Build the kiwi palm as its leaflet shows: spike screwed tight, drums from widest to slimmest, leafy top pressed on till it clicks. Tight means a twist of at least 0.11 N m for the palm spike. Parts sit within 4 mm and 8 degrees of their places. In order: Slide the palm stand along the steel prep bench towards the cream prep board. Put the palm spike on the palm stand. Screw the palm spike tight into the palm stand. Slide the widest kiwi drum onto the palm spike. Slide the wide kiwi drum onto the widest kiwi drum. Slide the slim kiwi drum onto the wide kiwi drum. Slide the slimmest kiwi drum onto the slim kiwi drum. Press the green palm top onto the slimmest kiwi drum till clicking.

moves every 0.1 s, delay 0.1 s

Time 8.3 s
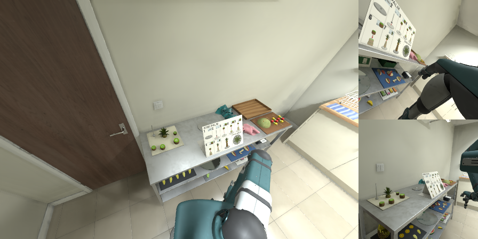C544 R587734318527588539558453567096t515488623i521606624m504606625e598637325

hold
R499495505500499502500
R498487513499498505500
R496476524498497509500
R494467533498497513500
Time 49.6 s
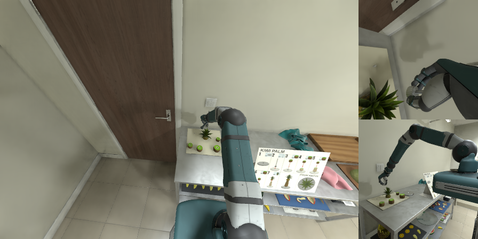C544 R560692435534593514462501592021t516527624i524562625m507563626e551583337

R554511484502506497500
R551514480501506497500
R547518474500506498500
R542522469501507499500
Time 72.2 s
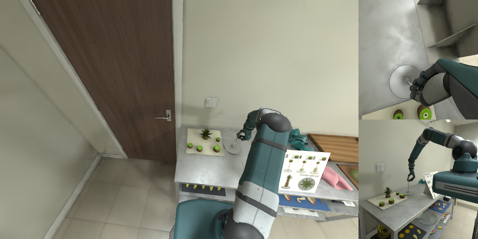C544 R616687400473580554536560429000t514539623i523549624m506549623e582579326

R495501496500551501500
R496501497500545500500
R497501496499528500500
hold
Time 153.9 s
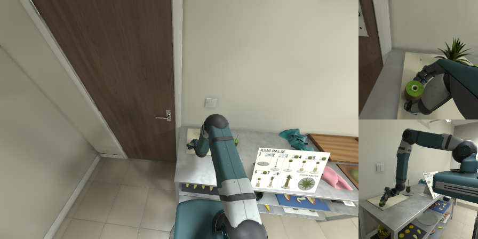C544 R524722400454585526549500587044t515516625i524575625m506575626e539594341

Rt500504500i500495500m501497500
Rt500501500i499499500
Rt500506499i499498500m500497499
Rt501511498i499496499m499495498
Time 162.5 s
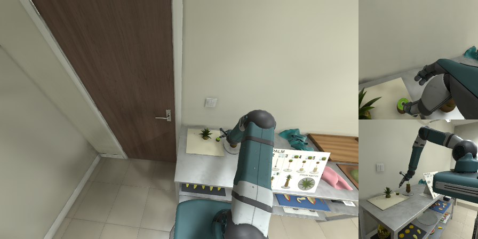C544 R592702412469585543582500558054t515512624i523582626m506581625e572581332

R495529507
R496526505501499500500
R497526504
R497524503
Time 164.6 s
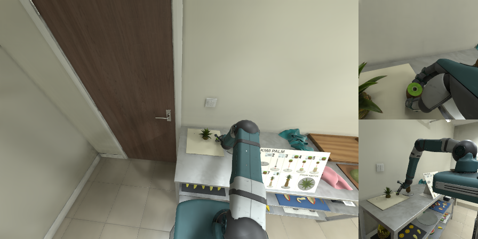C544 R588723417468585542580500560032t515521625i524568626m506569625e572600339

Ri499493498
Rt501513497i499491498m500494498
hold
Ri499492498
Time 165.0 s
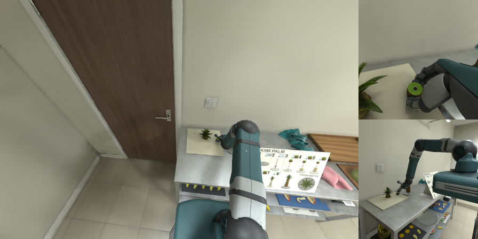C544 R588723417468585542580500560028t515524624i524567626m507568625e572600339

R501498500
R501490500
R500481500
R501473499500500500500
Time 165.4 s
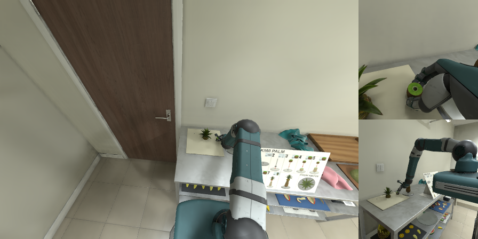C544 R588720417468585542580500560028t515524624i524566626m507568625e572599338

R503469497
R506466496500501500500
R509463495500502500500
R512459493500503500500t503512498
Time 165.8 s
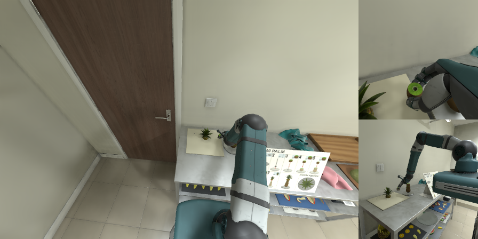C544 R590707416469585543581500559028t515524624i524566626m507568625e572588335

R514454491500503500500
R516453490500503500500
R517454489499503500500
R521457487499504500500
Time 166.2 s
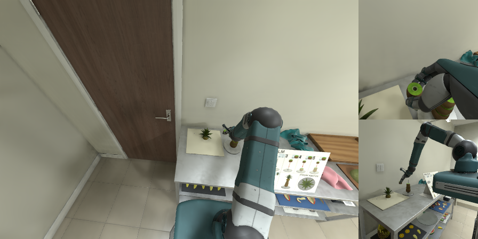C544 R596689412471585545583499556028t516523625i524566626m507567625e572574327

R526463484500506500500
R532478480500507500500
R536493478500508500500
R531502481500507500500
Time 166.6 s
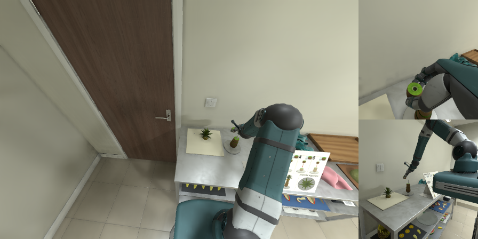C544 R608676405474585547588500548028t516523625i524566626m507567625e574563318

R523504486500505500500
R513504492
hold
hold
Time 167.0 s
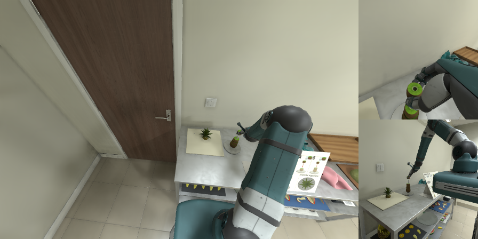C544 R616677400477585548590500543028t516523625i524566626m507567625e578563316

hold
R501505499
R501510500
R501514500500500500500
R500516500
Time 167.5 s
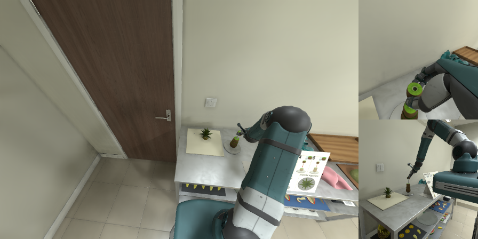C544 R616679400477585548590500543028t516523625i524566626m507567625e579564317

R500520500
R500524500
R500523500
R500518500
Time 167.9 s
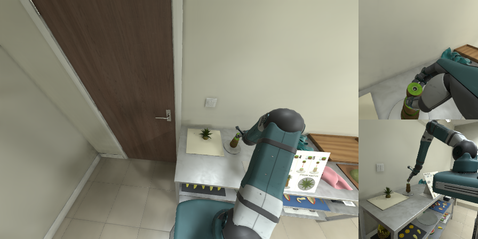C544 R616688400477585548590500543028t516523625i524566626m507567625e581570320

R500509500
hold
hold
hold
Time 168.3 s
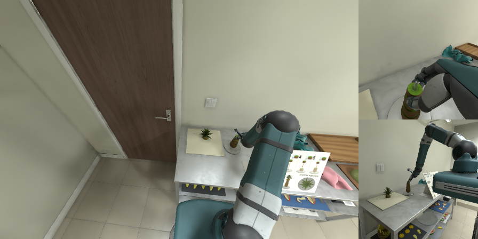C544 R616692400477585548590500543028t516523625i524566626m507567625e582573322

Rt501507499i499496499m500498500
Rt501500500i500499500m500499500
Rt500498500i500502500m500502500
Rt500496500i500504500m500504500
Rt500492500i500512500m500510500
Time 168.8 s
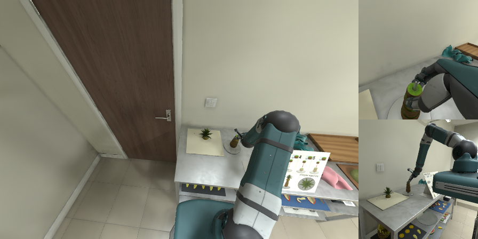C544 R616692400477585548590500543032t516521625i524568626m507568625e582573322

Rt499493499
Rt499497499i500506499
hold
Rt500501500
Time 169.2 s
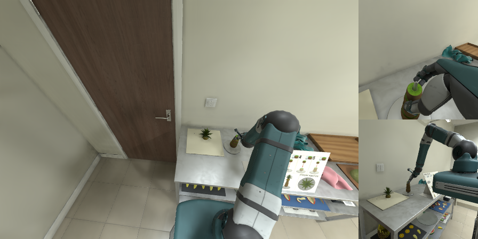C544 R616692400477585548590500543048t516515624i524578626m507577625e582573322

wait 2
R504492492500501500500
R506484483500503500500
R500480472503505501500
R490485466507506502500t500494500i500506500m500506500
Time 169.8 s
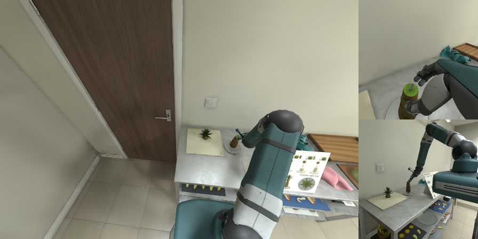C544 R617690398478585548591500542048t515515624i524578625m507578625e582570319

R475502470512506502500t500486500i500514500m500514500
R462519479515504503500
R456530491516502504500
R456535501517500505500
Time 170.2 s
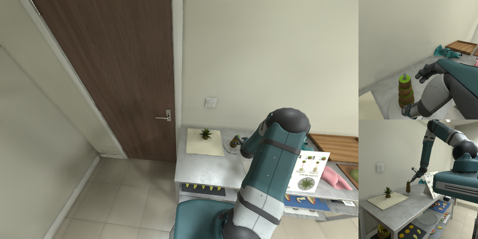C544 R609688386480576562594497534071t515504624i524590625m507590625e581567319

R459537512516498506500
R462538519516497506500
R463538523515497506500
R464538524515496507500
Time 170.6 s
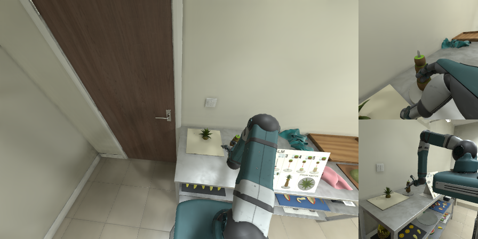C544 R593702390474558577594496535075t515501624i524592625m507592625e578587332

R466536524514496507500
R468535523513496508500
R473529519511496507500
R480521513508497505500
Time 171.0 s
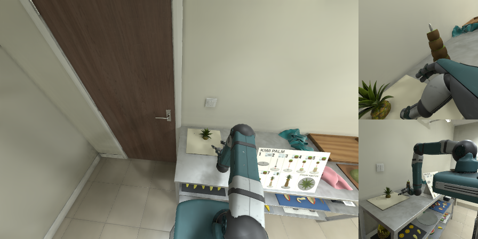C544 R578716399464539585592499539076t515501624i524592625m507592625e571611341

R490511507
R497504502
hold
R500500500
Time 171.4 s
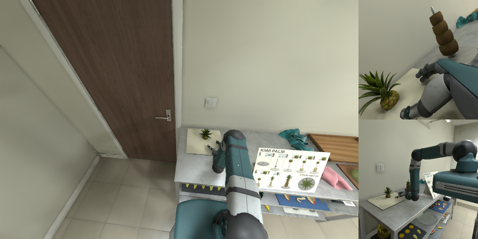C544 R573722403461531587591500542076t515501624i524592625m507592625e567620342

hold
hold
hold
R501500501
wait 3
R494501511500498500500
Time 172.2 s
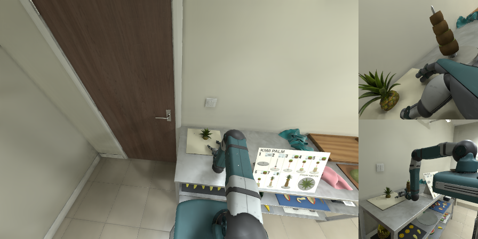C544 R573722403461531586591500541076t515501624i524592625m507592625e567620342

R489502522500497500500
R485502529500496500500
R484502529500496500500
R485501527500496500500
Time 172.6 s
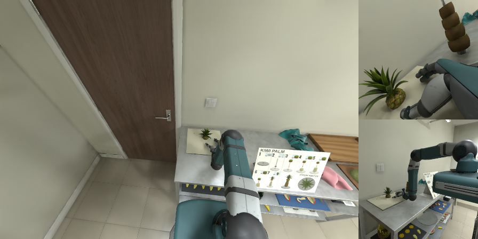C544 R570722409458531585590500544076t515501624i524592625m507592625e564621343

R487500524500497500500
R489500522500497500500
R490500519
R493500511500499500500
